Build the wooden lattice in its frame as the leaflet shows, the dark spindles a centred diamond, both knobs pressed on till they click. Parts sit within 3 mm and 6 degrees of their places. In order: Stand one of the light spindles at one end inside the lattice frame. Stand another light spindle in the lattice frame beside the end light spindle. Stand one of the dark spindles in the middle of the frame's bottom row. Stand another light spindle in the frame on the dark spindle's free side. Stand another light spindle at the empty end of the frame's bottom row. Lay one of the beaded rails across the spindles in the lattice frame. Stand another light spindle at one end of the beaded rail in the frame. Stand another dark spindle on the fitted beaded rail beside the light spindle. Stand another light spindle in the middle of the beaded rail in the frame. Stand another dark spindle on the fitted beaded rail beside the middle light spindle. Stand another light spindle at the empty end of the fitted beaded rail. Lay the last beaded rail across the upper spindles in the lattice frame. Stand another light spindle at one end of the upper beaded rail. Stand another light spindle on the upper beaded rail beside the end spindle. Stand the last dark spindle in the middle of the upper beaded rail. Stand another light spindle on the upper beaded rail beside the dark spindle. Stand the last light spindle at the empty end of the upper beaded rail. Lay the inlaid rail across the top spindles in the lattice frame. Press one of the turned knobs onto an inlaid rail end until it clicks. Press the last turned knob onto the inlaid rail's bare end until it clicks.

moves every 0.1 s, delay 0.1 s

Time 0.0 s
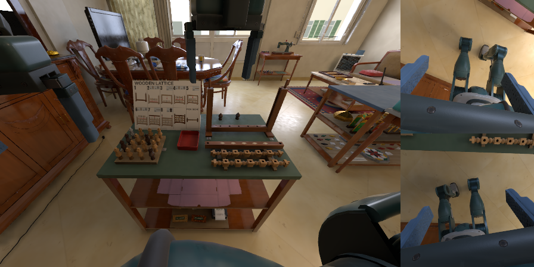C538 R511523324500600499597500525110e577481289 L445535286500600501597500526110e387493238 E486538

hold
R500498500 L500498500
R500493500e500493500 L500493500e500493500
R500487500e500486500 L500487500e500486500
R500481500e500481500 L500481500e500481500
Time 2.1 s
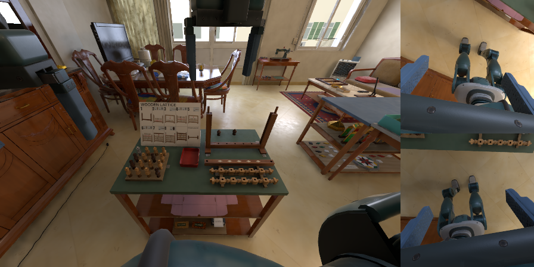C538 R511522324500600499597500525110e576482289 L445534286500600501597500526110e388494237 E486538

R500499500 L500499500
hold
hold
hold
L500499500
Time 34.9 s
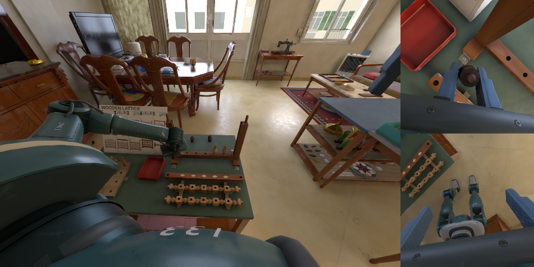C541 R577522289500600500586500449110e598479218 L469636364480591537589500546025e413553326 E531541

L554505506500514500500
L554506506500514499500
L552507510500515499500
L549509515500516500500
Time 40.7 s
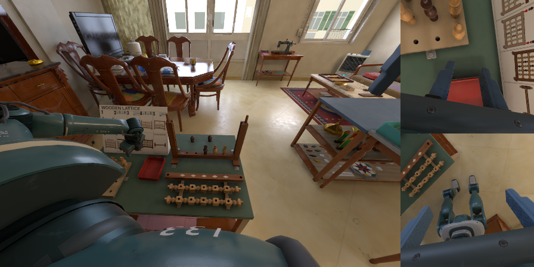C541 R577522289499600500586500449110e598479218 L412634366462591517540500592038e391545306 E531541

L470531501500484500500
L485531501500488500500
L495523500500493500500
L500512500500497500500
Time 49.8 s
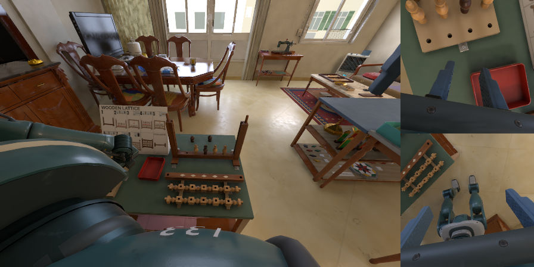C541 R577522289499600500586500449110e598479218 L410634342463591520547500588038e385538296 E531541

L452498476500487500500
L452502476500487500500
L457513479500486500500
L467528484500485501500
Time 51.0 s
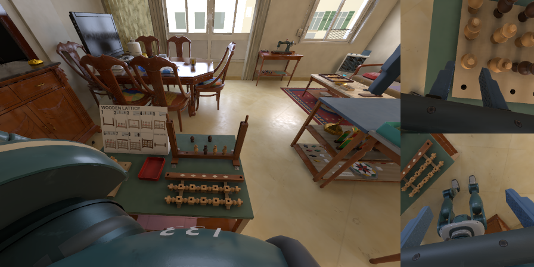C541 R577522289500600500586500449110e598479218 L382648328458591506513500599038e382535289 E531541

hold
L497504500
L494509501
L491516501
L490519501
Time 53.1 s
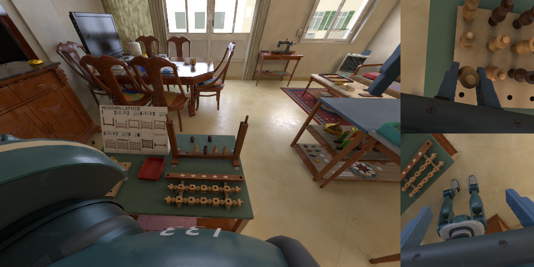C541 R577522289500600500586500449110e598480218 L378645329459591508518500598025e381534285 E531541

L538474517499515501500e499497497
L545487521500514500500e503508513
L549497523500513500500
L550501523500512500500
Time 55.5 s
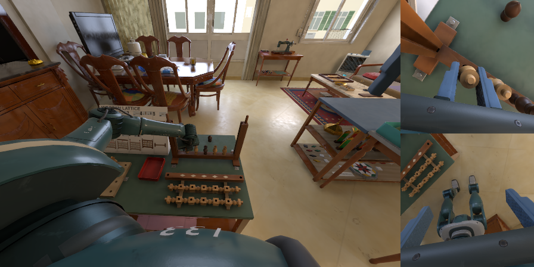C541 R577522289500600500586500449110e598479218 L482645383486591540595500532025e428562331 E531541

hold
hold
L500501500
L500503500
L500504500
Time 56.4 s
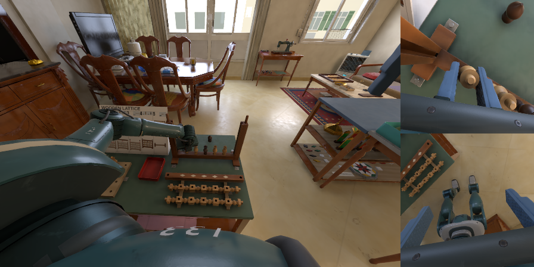C541 R577522289500600500586500449110e598480218 L481648385487591540595500531025e428563331 E531541

L500507500
L500505500
hold
hold
hold
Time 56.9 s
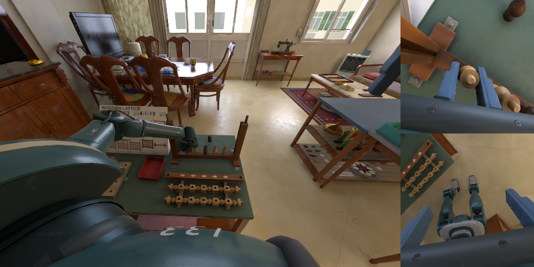C541 R577522289500600500586500449110e598479218 L481650385487591540595500531025e429564331 E531541

L500500500
hold
hold
hold
L500500500500500500513
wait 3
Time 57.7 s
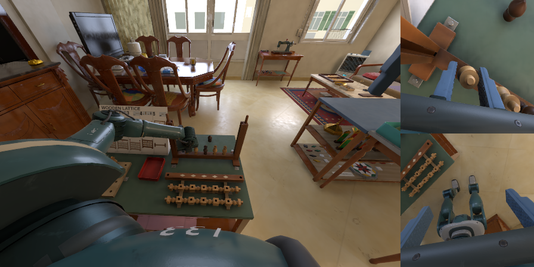C541 R577522289500600500586500449110e598480218 L481650385487591540595500531036e429564331 E531541

L500500499500499500500
L501498495499496499500
L503495489497493499500
L505491484495488498500
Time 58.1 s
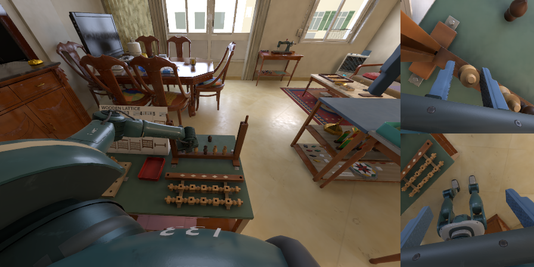C541 R577522289500600500586500449110e598479218 L481650384487591539594500533038e429564331 E531541

L506489479494484496500
L507488477493483496500
L507488476493483496508
L509489473493483496500
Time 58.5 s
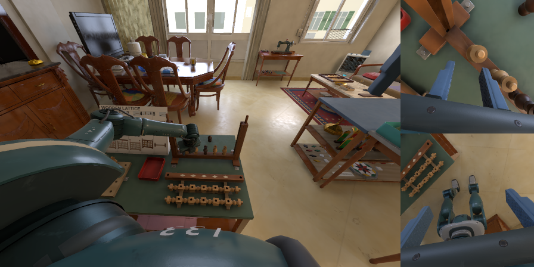C541 R577522289500600500586500449110e598479218 L484645376484595528585499552038e429563332 E531541

L509491470494483495500
L511493464495483494500
L513495460495483493500
L515496458496483493500
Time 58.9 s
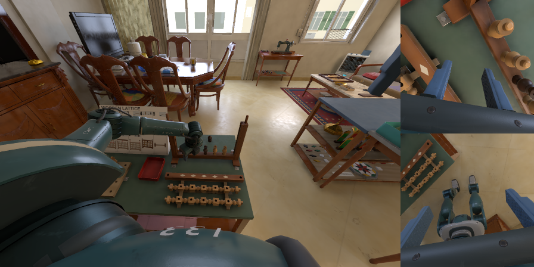C541 R577522289500600500586500449110e598479218 L488641363486598516570498572046e427563331 E531541

L515496457496483493500
L515497456496483493500
L515497457496482492500
L515497456496482492500
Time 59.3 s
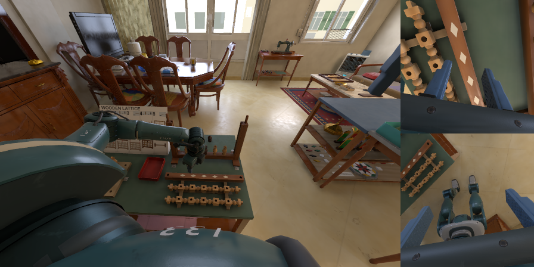C541 R577522289499600500586500449110e598480218 L494639344494600507549497587046e425565330 E531541

L515497457496483493500
L515498458496483493500
L514505460497483493500
L512519467497484493500
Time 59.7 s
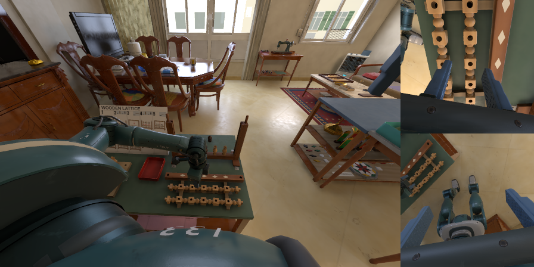C541 R577522289500600500586500449110e598480218 L500638328503600502528498596046e424568328 E531541

L509529476498487493500
L504529488499491495500
L501521496500495498500
L500510500
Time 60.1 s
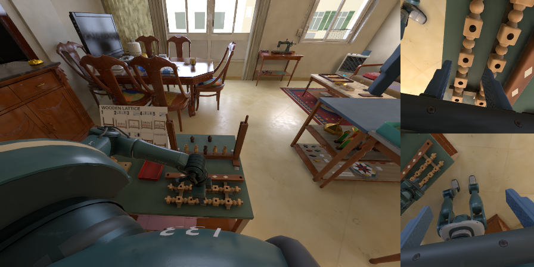C541 R577522289500600500586500449110e598480218 L505648315513599500505500600046e424575324 E531541

hold
L500500500
hold
L500502500
L501508500e503500501
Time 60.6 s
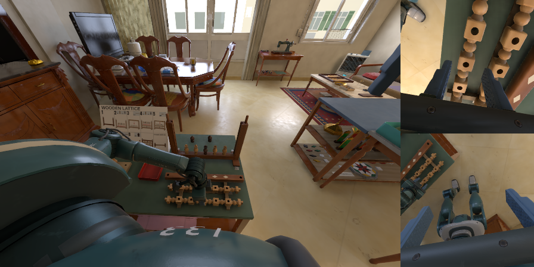C541 R577522289500600500586500449110e598479218 L505651315513599500504499600046e425576324 E531541

L503515499499500499500
L504521499
L503524499
L503520500
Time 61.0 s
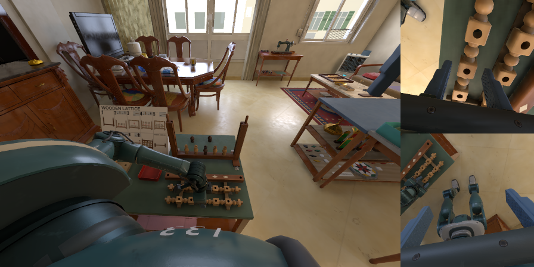C541 R577522289500600500586500449110e598480218 L506657315514599499503500600046e426578324 E531541

L502514499
hold
hold
L500500501500500500464
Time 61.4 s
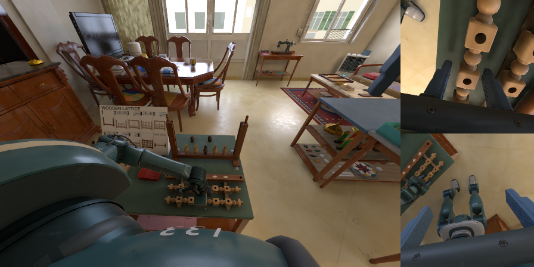C541 R577522289500600500586500449110e598480218 L506663315514599499504500600046e428581323 E531541

hold
hold
hold
hold
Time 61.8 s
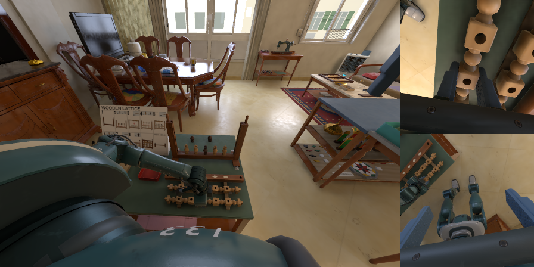C541 R577522289500600500586500449110e598480218 L506663315514599499504500600026e428581323 E531541

hold
L500499500
L500492500
L500482500
L500467502
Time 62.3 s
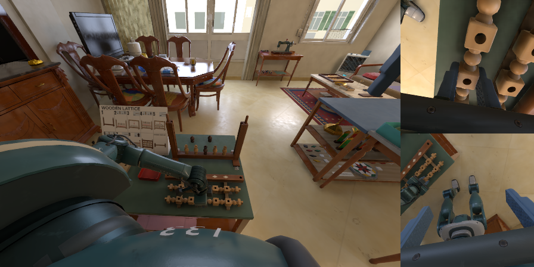C541 R577522289500600500586500449110e598480218 L506662315514599499504500600025e428581323 E531541

L501454504
L501447509
L501447515
L502449522
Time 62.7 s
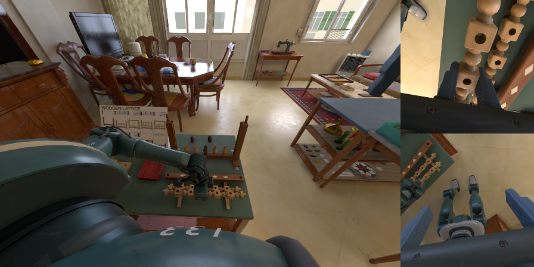C541 R577522289500600500586500449110e598480218 L507644317514599499504500600025e425574325 E531541

L503452528
L503456533
L502459537e502478508
L502460540
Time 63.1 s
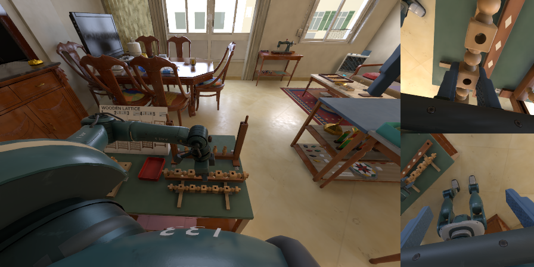C541 R577522289500600500586500449110e598480218 L507623328514599499504500600025e424565329 E531541

L503461541
L503462541
L503462541
L503463542
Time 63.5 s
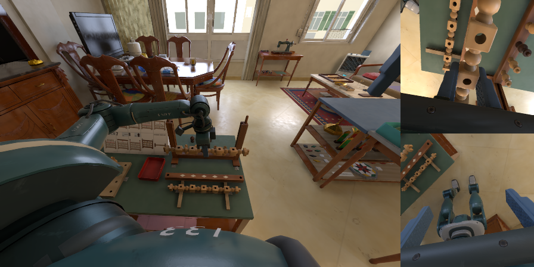C541 R577522289500600500586500449110e598480218 L508606346514599499504501600025e426557332 E531541

L503465543
L503472545
L503481547
L503492547
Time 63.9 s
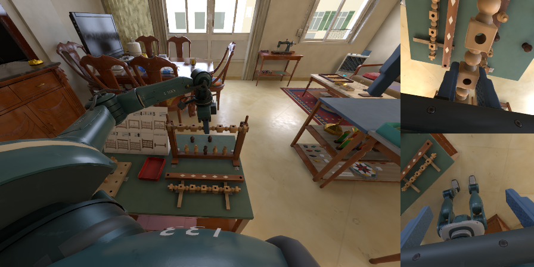C541 R577522289500600500586500449110e598480218 L509592364514599499504501600025e433551336 E531541

L502501544
L501510531
L500516515
L500513504
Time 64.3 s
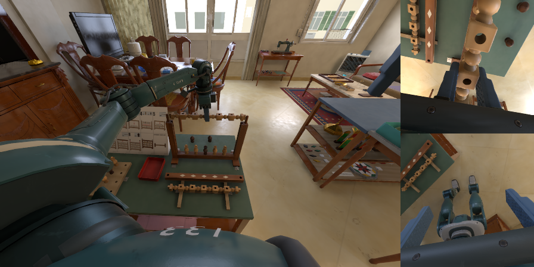C541 R577522289500600500586500449110e598480217 L510591381514599499504501600025e442550338 E531541

hold
hold
hold
L499501500
L499503499
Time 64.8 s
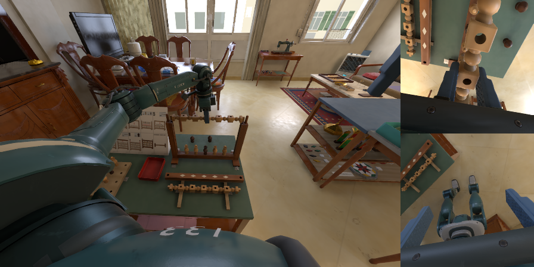C541 R577522289500600500586500449110e598480218 L510595383514599500504500600025e443551338 E531541

L499505499
L500506499
L500506499
L500505500
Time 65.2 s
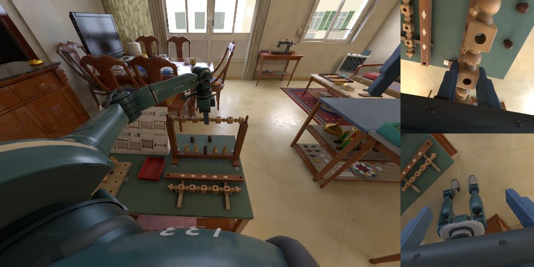C541 R577522289500600500586500449110e598480218 L510596382514599500504500600025e442552337 E531541

L500505500
L500505500
L500504500
L500501500
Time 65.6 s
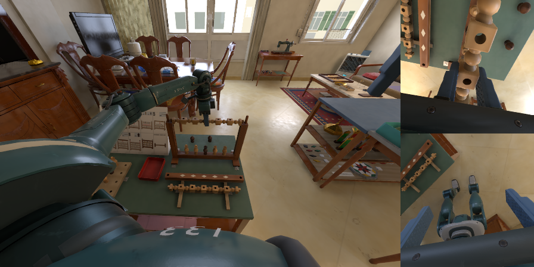C541 R577522289500600500586500449110e598480218 L510599382514599500504500600025e442553337 E531541

hold
hold
hold
L500508500
L500518500
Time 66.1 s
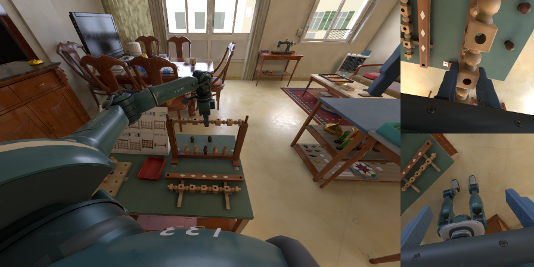C541 R577522289500600500586500449110e598480218 L510599382514599500504500600025e442553337 E531541

L500531500
L500538500
L500542500
L499543500
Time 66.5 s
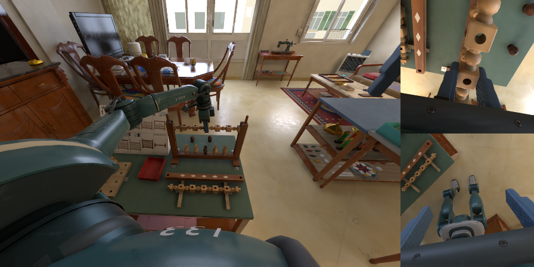C541 R577522289500600500586500449110e598480218 L510609382514599499504500600025e442558336 E531541

L500543500
L500541500
L500533500
L500523500
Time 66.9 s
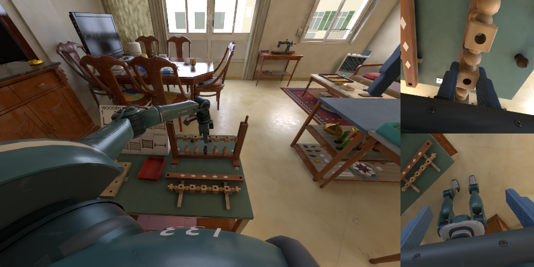C541 R577522289500600500586500449110e598480218 L510629382514599499504500600025e445565335 E531541

L500511500
hold
hold
hold
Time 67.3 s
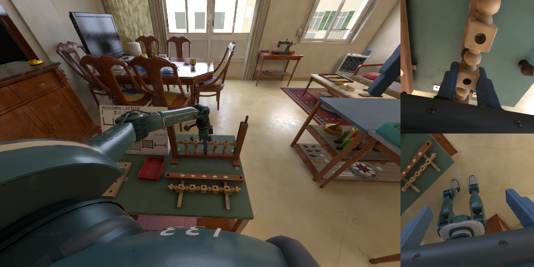C541 R577522289500600500586500449110e598480218 L510636382514599500504500600025e446567334 E531541

hold
L500500500
L500502500
L500504500
L500505500
L500505500
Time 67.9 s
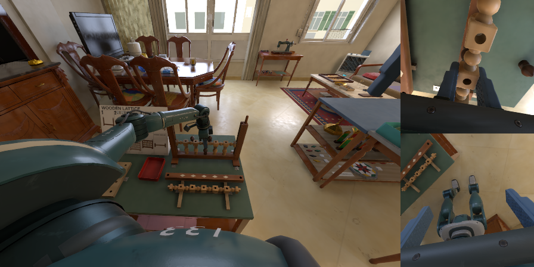C541 R577522289500600500586500449110e598480218 L510637382514599500504500600025e446568334 E531541

L500505499
L500506499
L500506500
L500506500
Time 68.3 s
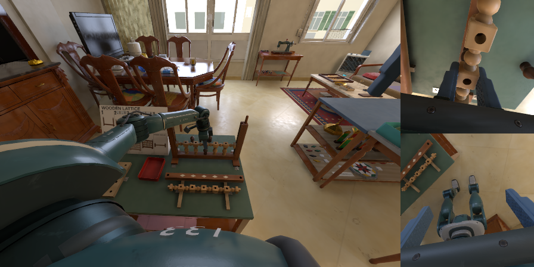C541 R577522289500600500586500449110e598480218 L510639382514599500504500600025e446569334 E531541

hold
hold
L500502500
hold
L500500500
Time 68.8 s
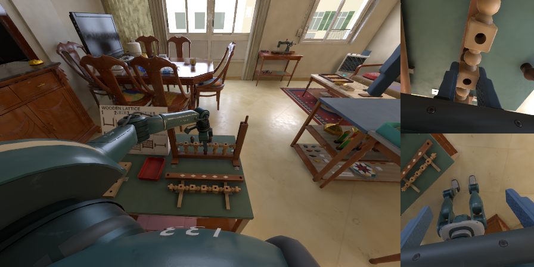C541 R577522289500600500586500449110e598480218 L510640382514599500504500600025e447569334 E531541

hold
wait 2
L500500500500500500517
hold
hold
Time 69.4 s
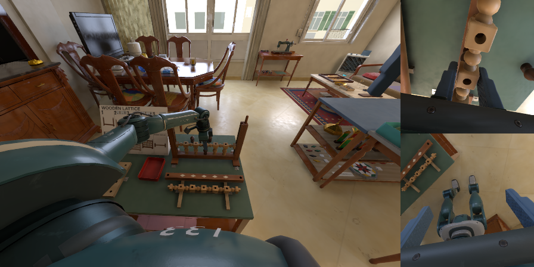C541 R577522289500600500586500449110e598480218 L510640382514599500504500600034e447569334 E531541

hold
hold
L500495500
L500486500
L499473497
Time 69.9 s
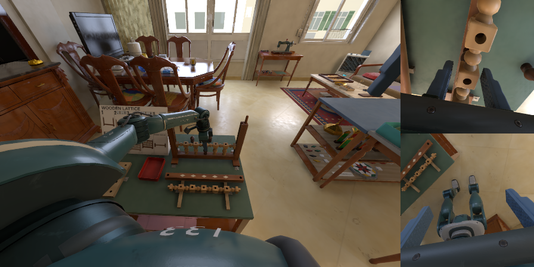C541 R577522289500600500586500449110e598480218 L510639382514599500504500600042e447569334 E531541

L496461493500500501500
L487465481500501503500
L476482465500501504496
L466495458500501506500
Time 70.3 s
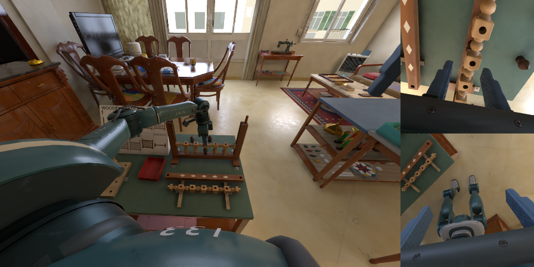C541 R577522289499600500586500449110e598480218 L509627380513599500504499600042e440563334 E531541

L460498460499501507500
L454496469499501507500
L448493481499501507500
L444491492500501507500
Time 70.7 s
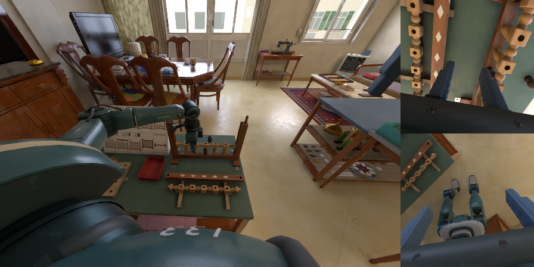C541 R577522289499600500586500449110e598480218 L492623363503600500506499600038e422560329 E531541

L443491498500501506500
L443493499499501506500
L443496498499501506500
L443499495500501506500
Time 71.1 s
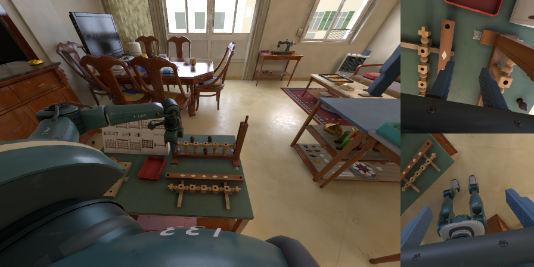C541 R577522289499600500586500449110e598480218 L468620361494600501507500600038e406554321 E531541

L443501493500501507500
L444504491500501507500
L445507489501500506500
L446509487501500506500
